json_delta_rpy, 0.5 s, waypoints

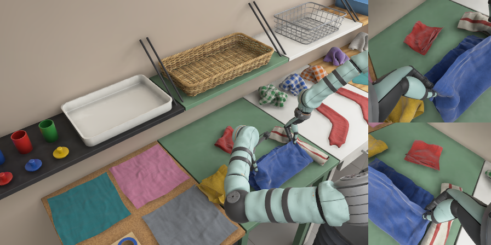R 483 -118 73, -53 26 -80, 84 4 -54, 0, tips 11 35 105, 17 40 105, 2 40 106. L 472 117 73, -55 -23 -81, -83 5 55, 0, tips 11 -34 105, 18 -40 105, 4 -41 105. Base. Camera -71 796 1028, 64 -42 -65, -58 -81 -4

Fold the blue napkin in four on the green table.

{"right": {"position": {"x": 42.0, "y": -1.5, "z": -34.4}, "rotation": {"roll": -1.2, "pitch": 7.4, "yaw": 0.6}, "thumb": {"thumb_x": 3.1, "thumb_y": 19.4, "thumb_z": -8.3}, "index": {"index_x": -0.9, "index_y": -13.3, "index_z": -6.7}, "middle": {"middle_x": 1.6, "middle_y": -6.4, "middle_z": -3.4}}, "left": {"position": {"x": 40.4, "y": -2.2, "z": -34.7}, "rotation": {"roll": 2.6, "pitch": 7.0, "yaw": -1.1}, "thumb": {"thumb_x": 3.7, "thumb_y": -20.7, "thumb_z": -8.6}, "index": {"index_x": -1.5, "index_y": 13.9, "index_z": -6.6}, "middle": {"middle_x": -0.1, "middle_y": 6.5, "middle_z": -3.6}}, "base": {"forward": 0.1, "left": 0.0, "turn_left": 0.0}}
